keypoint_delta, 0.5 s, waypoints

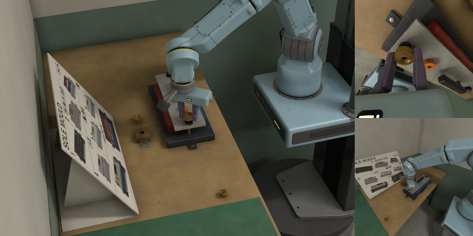R -27 1015 1319, -1 100 -1, -92 -1 39, 28. Base. Camera 1106, -3 62 79, 100 4 0

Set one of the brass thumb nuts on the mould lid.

R503498502472500506528501494 B500500500
